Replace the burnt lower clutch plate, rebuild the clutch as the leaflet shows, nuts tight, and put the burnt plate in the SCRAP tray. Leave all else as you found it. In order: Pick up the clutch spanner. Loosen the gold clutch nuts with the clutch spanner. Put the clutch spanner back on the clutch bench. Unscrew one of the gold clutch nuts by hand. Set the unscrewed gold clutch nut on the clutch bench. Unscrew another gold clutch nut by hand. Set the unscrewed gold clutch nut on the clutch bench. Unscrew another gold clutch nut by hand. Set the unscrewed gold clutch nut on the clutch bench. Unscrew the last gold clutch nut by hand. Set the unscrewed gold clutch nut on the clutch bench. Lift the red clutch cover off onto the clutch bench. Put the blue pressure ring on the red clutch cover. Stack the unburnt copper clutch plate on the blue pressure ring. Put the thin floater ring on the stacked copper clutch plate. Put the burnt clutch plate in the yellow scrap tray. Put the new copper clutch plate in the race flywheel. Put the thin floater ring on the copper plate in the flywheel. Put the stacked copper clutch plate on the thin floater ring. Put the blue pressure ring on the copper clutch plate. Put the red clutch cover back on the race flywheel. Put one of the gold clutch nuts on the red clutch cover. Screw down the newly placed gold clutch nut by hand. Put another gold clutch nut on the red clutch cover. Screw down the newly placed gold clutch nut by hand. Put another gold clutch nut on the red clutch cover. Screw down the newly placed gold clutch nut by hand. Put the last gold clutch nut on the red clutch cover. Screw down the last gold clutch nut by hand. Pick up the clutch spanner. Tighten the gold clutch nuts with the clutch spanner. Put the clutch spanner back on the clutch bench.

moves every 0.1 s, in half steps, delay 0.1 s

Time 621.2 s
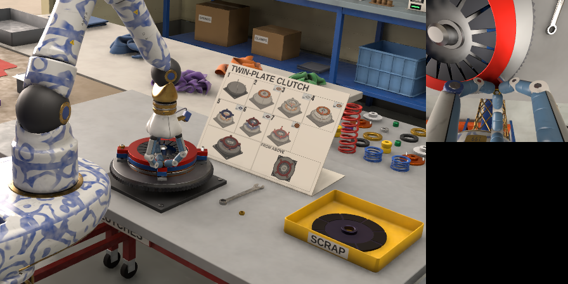C522 R480679652500600500531500405009t500487632i511506632m490507632e438550628

R498498501499622498500t500501499i498499499m501499499
R498498501500614500500t500499500i501500500m499500500
R500498500500574500500t500498500i501500500m499501500
R500498500499520498500t500498500i501501499m498501499
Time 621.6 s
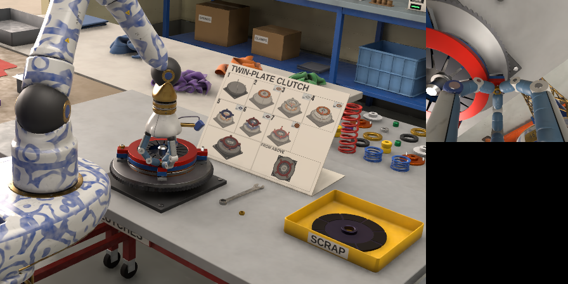C522 R480678652500600500451500413011t500486632i512507633m489508632e432552634

R500500500499454498500t500497500i501501499m498501499
R499500498500404500500t500495500i505503499m495502500
R500500497501380502500i505503500
R502500499501376502500t500497501m496501501
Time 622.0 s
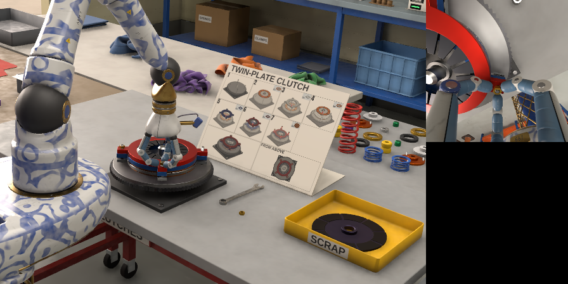C522 R480678652500600500489500401019t500482632i515508632m485509632e433552632

R500500500500378500500
R500498500500376500500
R500498500501376502500
R500498500501378502500
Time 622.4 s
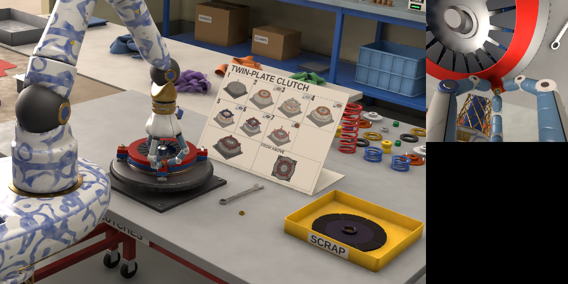C522 R480678652501600500571499430024t500480633i518510633m483510632e439549627

R500500500501378502500
R500500500500378500500
R500500500500378500500
R500500500501378502500
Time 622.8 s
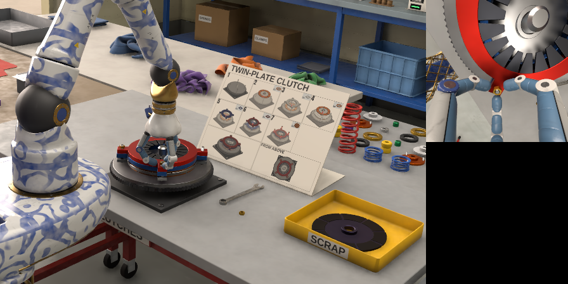C522 R480678652501600500599499512025t500480633i518510633m483510632e444548622

R500500500500378503500
R502500499500378500500
R500500500500376500500
R500498500501378502500
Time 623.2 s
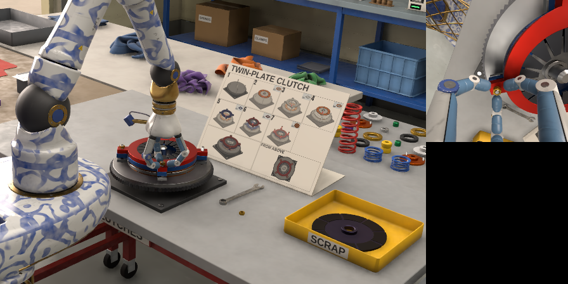C522 R480679652501600500553499585025t500480633i518510633m483510632e450548618

R500500500500378503500
R500500500500378500500
R500500500500378500500
R500500500500378500500
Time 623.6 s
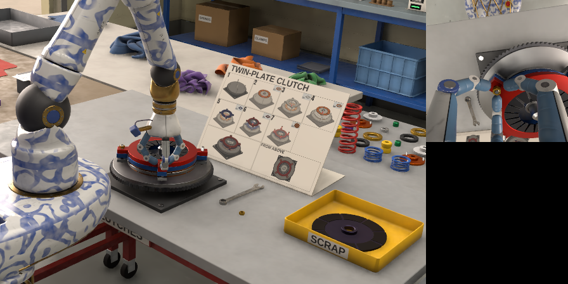C522 R480678652501600500467500594025t500480633i518510633m483510632e455549613

R502500499501376502500
R500500500501378502500
R500500500500378500500
R500500500500378500500t500504500i497499500m502499500
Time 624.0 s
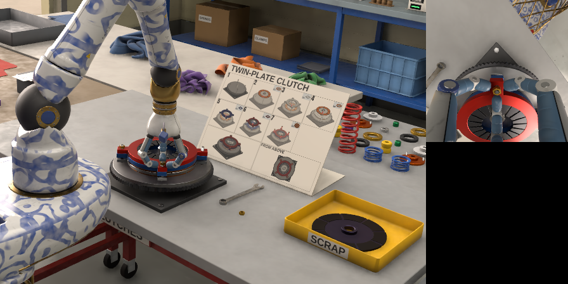C522 R480679652500600500405500533025t500480633i518510633m483510632e460550608

R500500500501378502500t500506500i496498500m504498500
R500498500501376502500i496498500m504498500
R499500498500378500500t500504500i496497500m504498500
R500500500502386499500t500504500i496497500m504498500
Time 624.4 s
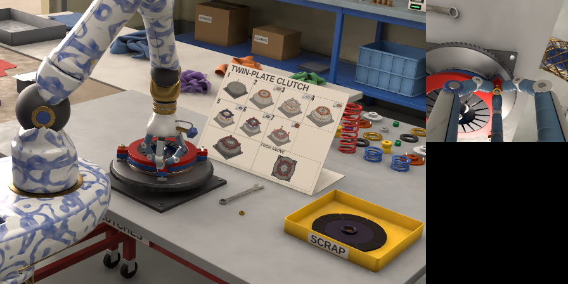C522 R480678652500600500416500446016t500485633i515509633m486508632e467552603

R500500500501426502500t500499500i496497500m504498500
Rt500500499i499500499m501500499
R500500500500496500500t500502498i497499497m503498497
R500500500t500505497i494497496m505497496
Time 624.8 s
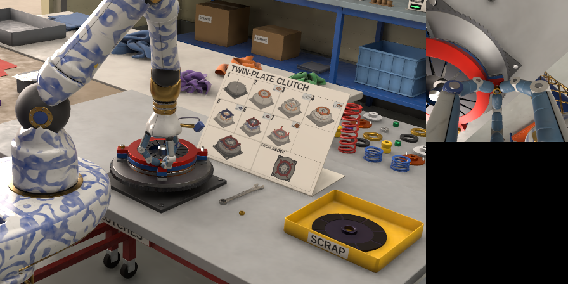C522 R480679652500600500447500415012t500486633i512507633m488507633e471554599

Rt500504498i495497497
R500500500500510500500
R500498500500552500500
R499498498500596500500
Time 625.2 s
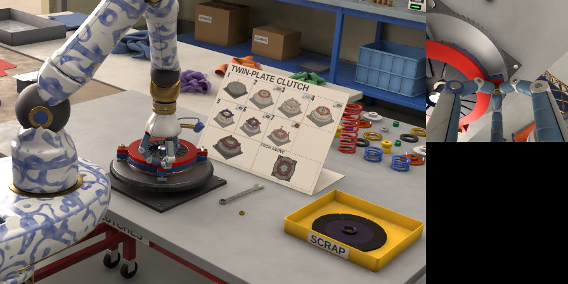C522 R480679652500600500441500419010t500487632i511506632m489506632e471554600

R499500498500618500500
R500500500500622500500t500503498i495497497
R500498500499624498500t500504497i494497496m506497496
R500498500497624500500
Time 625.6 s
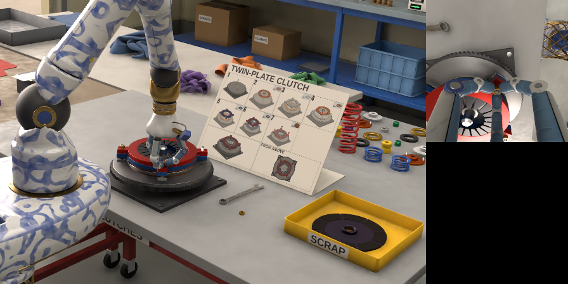C522 R480679652500600500400500490009t500487632i511506632m489506632e465551604

R500498500498622501500
R500498500500622500500
R500498500499622498500
R499498498499624498500
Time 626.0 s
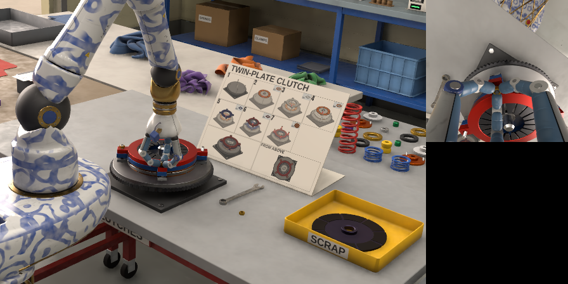C522 R480679652500600500430500572009t500487632i511506632m489506632e459549610

R499498498500622500500
R500498500500622500500
R500498500500624500500
R500498500499624498500
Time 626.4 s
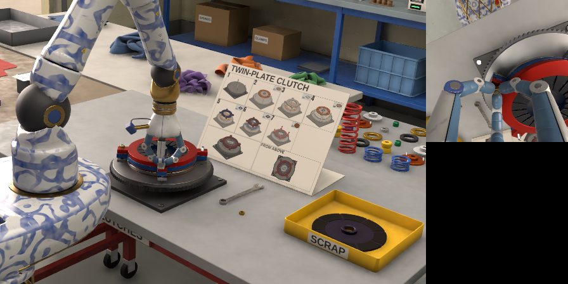C522 R480679652500600500513500599009t500487632i511506632m489506632e454548614

R500498500499622498500
R499498498500622500500
R499498498500622500500
R500498500500622500500
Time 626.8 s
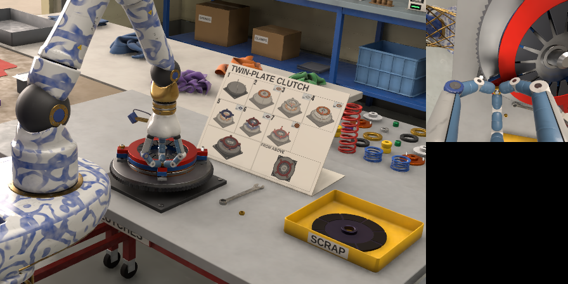C522 R480679652500600500586500552009t500487632i511506632m489506632e448548619

R500498500499622498500m506497496
R500498500499622498500
R500498500500622500500
R499498498500622500500
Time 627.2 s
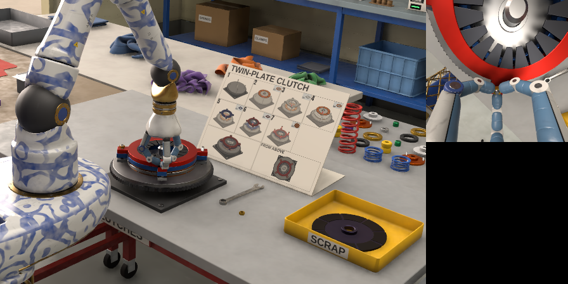C522 R480679652500600500594500466009t500487632i511506632m489506632e443549624

R499498498499622498500
R500498500499624498500
R500496500499624498500
R500496500500622500500t500503498i496498497m504498497e476506518
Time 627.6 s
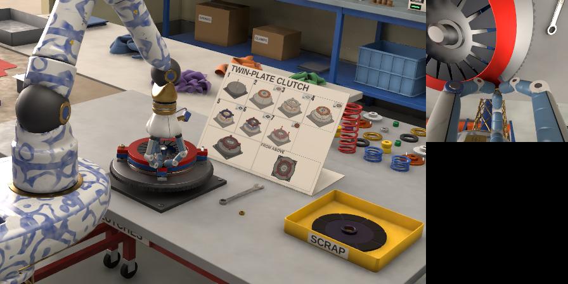C522 R480679652500600500531500405009t500487632i511506632m489506632e438550628

R500498500500622500500t500501499i498499499m502499499
R500498500499614498500t500499500i501500500m499500500
R500498500499574498500t500499500m499500500
R500498500500520500500t500498500i501501500m498501500
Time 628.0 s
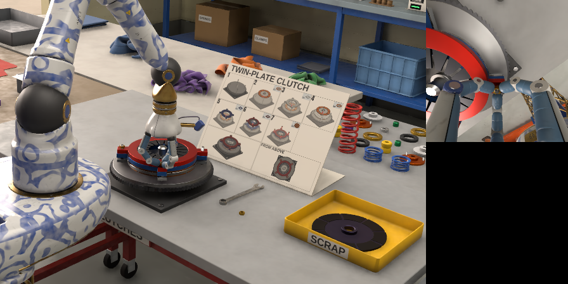C522 R480678652500600500451500413012t500486632i512507633m488507632e433552633

R499500498500454500500t500497499i502501499m498501499
R500500500500404500500t500494500i505503500m495503500
R500500500500382500500
R500500500500376500500
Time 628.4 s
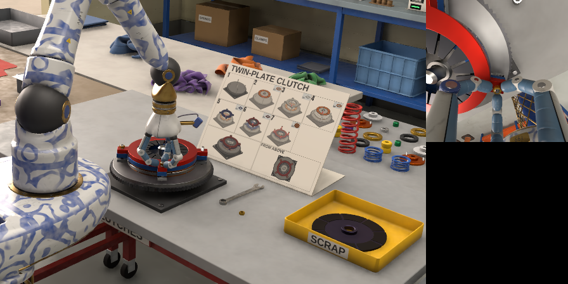C522 R480678652500600500489500401020t500482632i516508632m485509632e434551632

R500498500501376502500i501501500
R499498498501378502500
R502500499501378502500
R502500499500376500500
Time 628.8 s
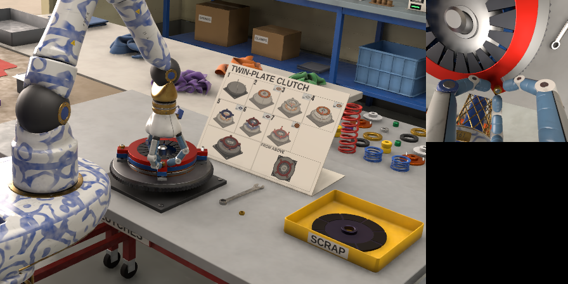C522 R480678652500600500571500430024t500480632i517510633m483510632e440549626

R500500500500378500500
R500500500501378502500
R500498500501378502500
R500498500501378502500
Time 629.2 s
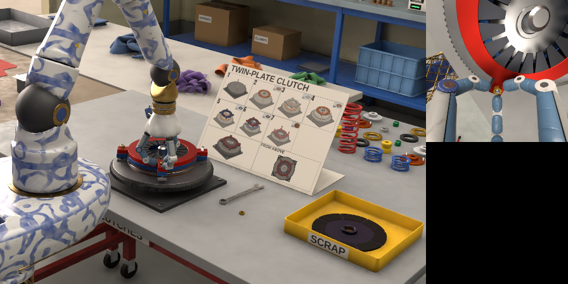C522 R480679652500600500599500512024t500479632i517510633m483510632e445548622

R500500500500376500500
R500500500500378500500
R500500500500378500500
R500500500500378503500
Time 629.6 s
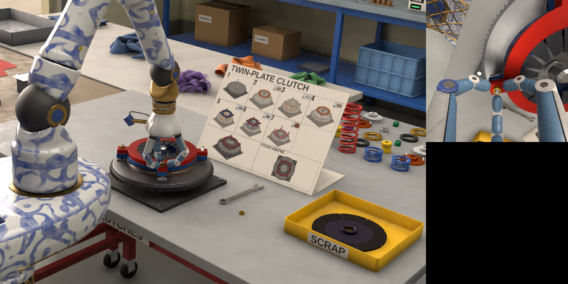C522 R480678652501600500553499585024t500479632i517510633m483510632e450548617

R500500500500378503500
R500500500501378502500
R500500500502376499500
R500500500500378500500
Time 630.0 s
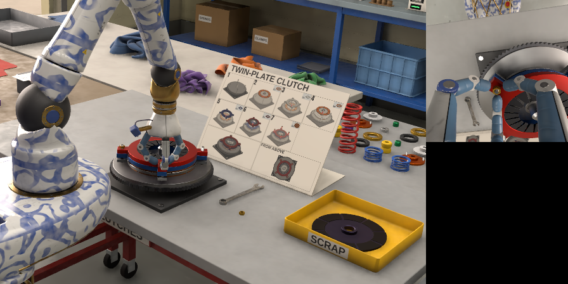C522 R480679652500600500466500594024t500479632i517510633m483510632e455549613

R500500500500378500500
R502500499501378502500
R500500500501378502500
R500500500500378500500t500503500i498499500m502498500
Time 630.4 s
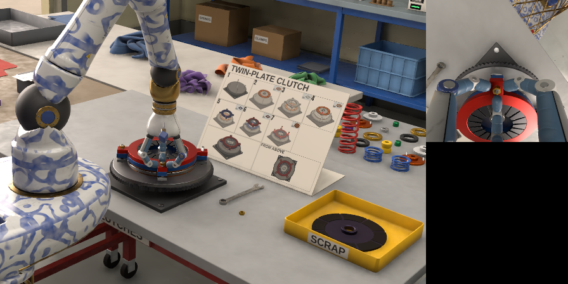C522 R480679652500600500405500533024t500479632i517510633m483510632e461550608

R500500500500378500500t500505500i496498500m504497500
R500498500501378502500i496498500
R500500497501376502500t500504500i496498500m504498500
R502500499502386499500t500504501i496497500m504498500
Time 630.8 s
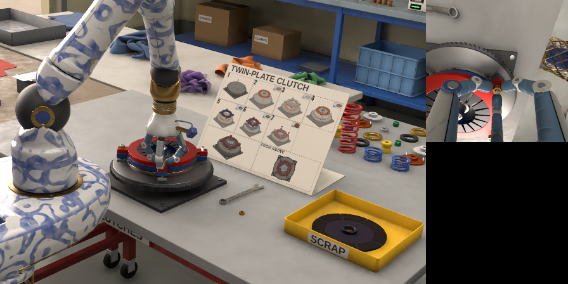C522 R480678652500600500415500447016t500484632i514508633m486508633e467552603

R500500500502426499500i496497500m504498500
Rt500498500i498499500m500500499
Rt500501498i497499497m503498497
Rt500504497i495497496m505497496
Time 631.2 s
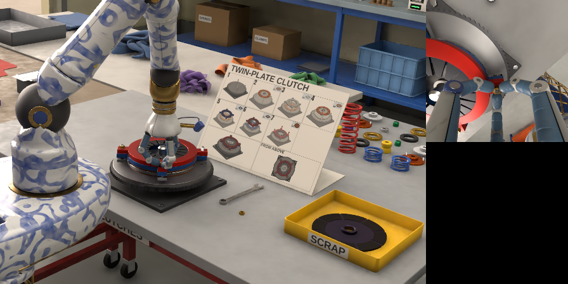C522 R480679652501600500447500415012t500485633i512506633m488507633e471554599

R498500501500508500500t500502498i497498497m503498498
R498500501498550501500t500502499i497498498m504498498
R500498500498596501500i496498498
R500498500500618500500t500503499i495498497m505497497
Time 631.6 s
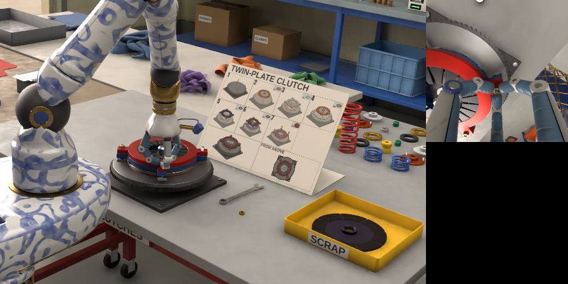C522 R480679652500600500428500431010t500486632i511506632m489507632e470554600

R500498500500622500500t500504498i494498496
R500500500499624498500i493497496m506496496
R500500500497624500500
R500498500499622498500
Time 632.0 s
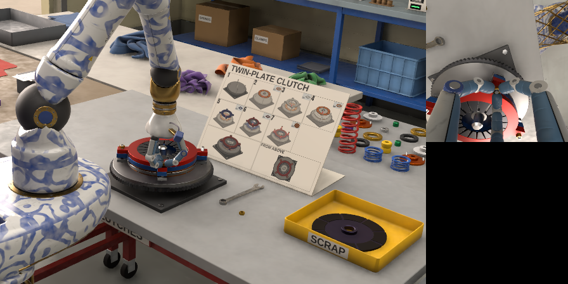C522 R480679652500600500401500513009t500487632i510506632m489506632e464551606

R500498500500622500500
R500498500500622500500
R500498500498622501500i495497496
R500500500497624500500
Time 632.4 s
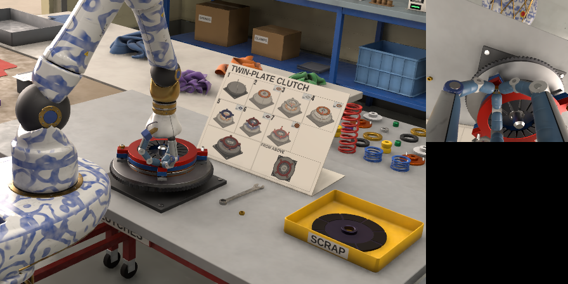C522 R480679652500600500448500585009t500487632i510506632m489506632e458549611

R500500500499624498500
R500498500499622498500
R499498498500622500500
R499498498500622500500m507497495
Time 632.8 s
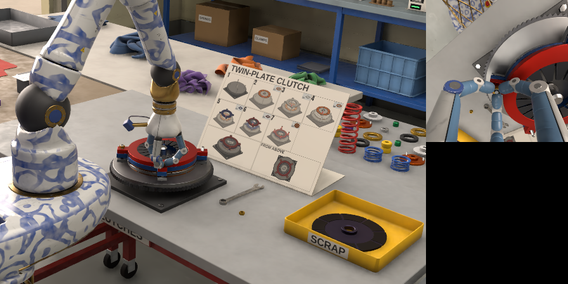C522 R480679652500600500535500594009t500487632i510506632m489506632e453548615

R499498498499622498500
R499498498499622498500
R499498498500624500500
R499498498500624500500
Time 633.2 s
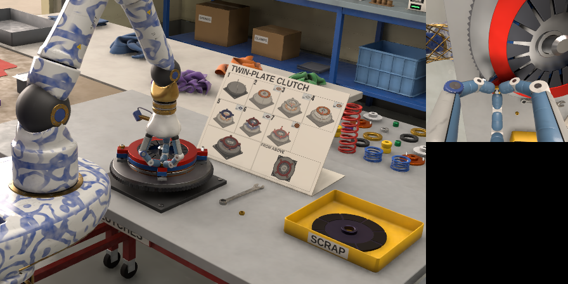C522 R480679652500600500595500532009t500487632i511506632m489507632e447548620

R499498498499622498500i494496496
R500498500499622498500
R497500500499622498500
R497500500500622500500
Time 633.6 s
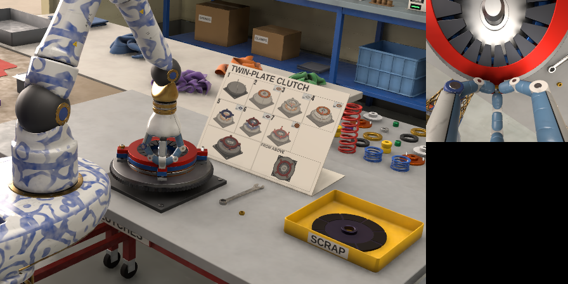C522 R480678652500600500584500445009t500487632i511506632m490506632e442549624

R497500500500622500500
R500500500497624500500
R498500501497622500500i495498497m504497497
R498500501499622498500t500501499i498499499m502499499
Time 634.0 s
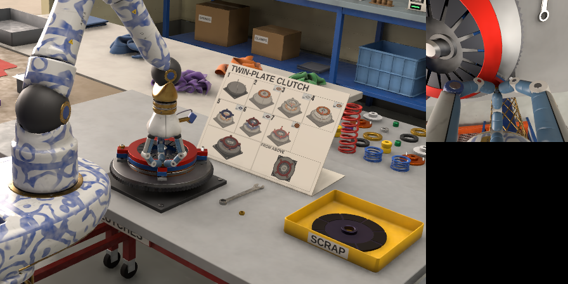C522 R480678652500600500509500400009t500487632i511506632m490506632e437550629

R500500500499614498500t500499500i501500500m499500500
R500500500499574498500t500498500i501500500m499501500
R500500500500522500500t500498500i501501500m498501500
R499502498500466500500t500497500i502502499m497501500
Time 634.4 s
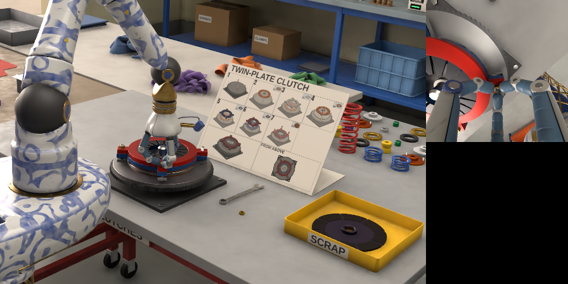C522 R480678652500600500447500415012t500486632i513506633m489507632e431552634

R500500500500426500500t500502501i499500500m499500501
R500500500500406500500t500504501m499500501
R500500500501404502500i500501500m499500501
R500500500501404502500i501501500
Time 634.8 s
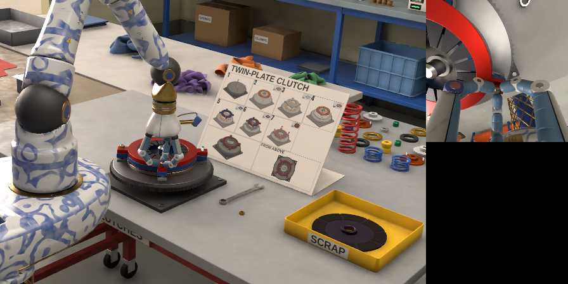C522 R480678652500600500497500400012t500487633i513507633m487508633e434551631

R500498500500410500500t500501498i497498498m503498498
R499498498500444500500t500503497i494496496m506497496
R500500497500480500500t500505496i492495495m508496495
Rt500504498i494497497m504497498
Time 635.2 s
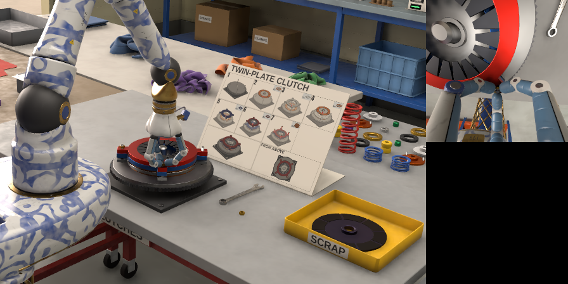C522 R480678652500600500546500411010t500488632i512507632m489507631e438550628

Rt500503499i495497498m503498499
R500500500500508500500t500504498i494497496m504498498
R500502500500542500500i493496495m505497497
R500502500500578500500
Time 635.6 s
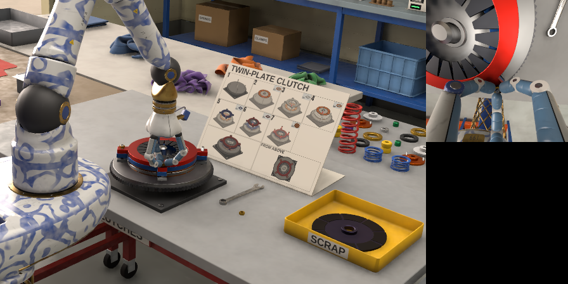C522 R480678652500600500542500409010t500488632i512506632m489507632e438550628

R499502498500598500500
R499502498500604500500t500503498i494498497m503497498
R499502498500604500500t500501500i498500500m501499500
R500502500497596500500t500499501i501501501m499501501
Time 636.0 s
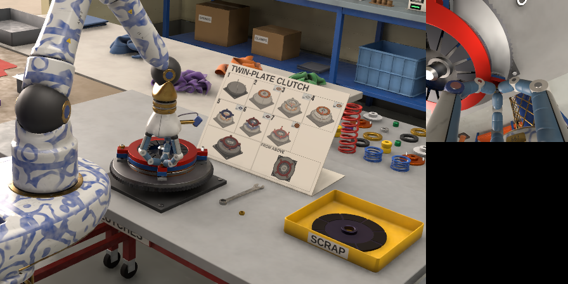C522 R480678652500600501474500403008t500488631i512504632m490507631e434551631

R500502500497562500500t500498500i501502500m498501500
Rt500498500i502502500m497501500
Rt500497500i502502500m497501500
Rt500494500i505504500m495503500
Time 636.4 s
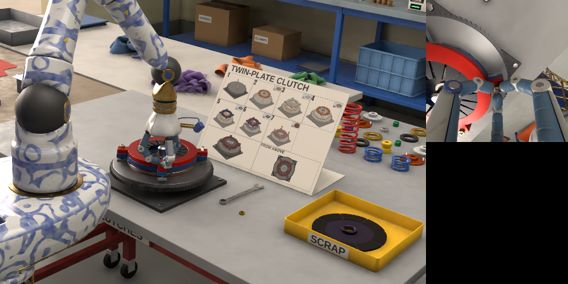C522 R480678652500600500442500419013t500486632i514506632m488508631e431553635

R500500500i504503500m496502501
Ri502503500m496501501
Rt500498501
R500500500
R500496500
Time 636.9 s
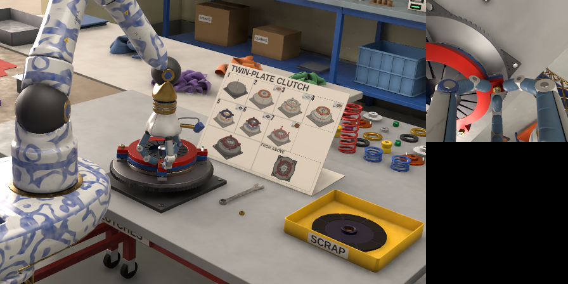C522 R480678652500600500442500419024t500480632i517510632m483510632e431553635

R500480500
R504464499500496500500
R520462496500472500500
R539470493500442500500
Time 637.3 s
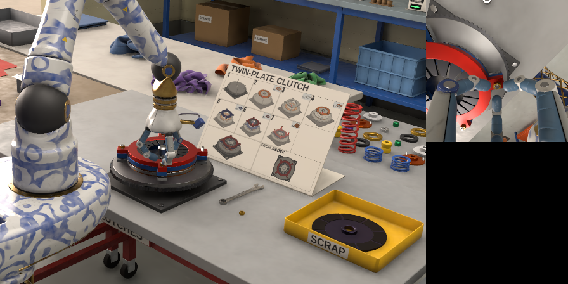C522 R480674652500600500443500418024t500479633i517510632m483510632e429551632

R557484490501414502500
R568500486501396502500
R573510484501388502500
R573516486502386499500
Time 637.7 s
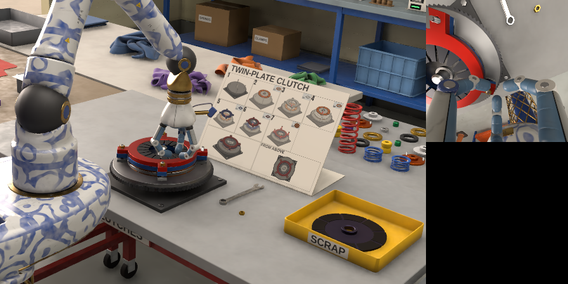C522 R491671650500600500496500400024t500479633i517510632m483510632e438550629

R575524485503386500500
R576534484503386500500
R577542485503386500500
R575546485502386499500
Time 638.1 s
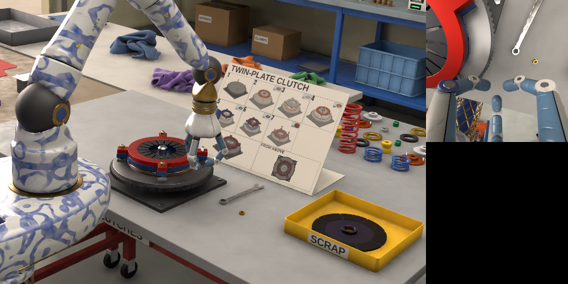C522 R506676646499600499571500430024t500479633i517510632m483510632e454555627

R575550485502386499500
R575550485504386499500
R572548485503392500500
R563542487503402500500
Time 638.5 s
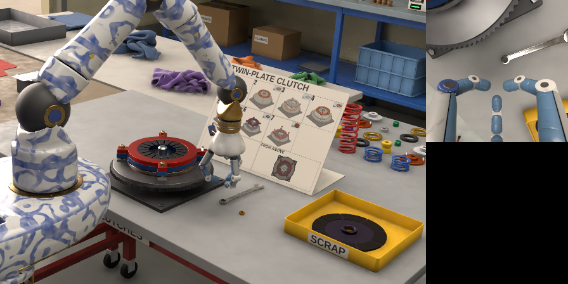C522 R522686643500600499600500505024t500479633i517510632m483510632e471564623

R547532490502426499500
R532520494502452499500
R513510497502476499500
R503502500502492499500
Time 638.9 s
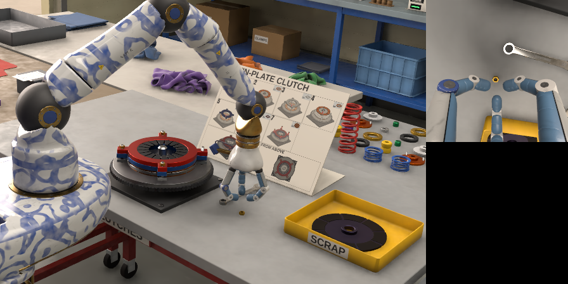C522 R533693640499600499582501557024t500479633i517510632m483510632e482572618

R500500500
hold
hold
hold
R497516497500506500500
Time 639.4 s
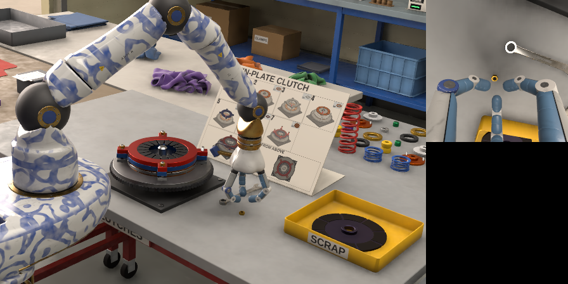C522 R534694640500600500580500560024t500479633i517510632m483510632e482572617

R498534494500510500500
R498542494500510500500
R499538496500508500500
R499528498
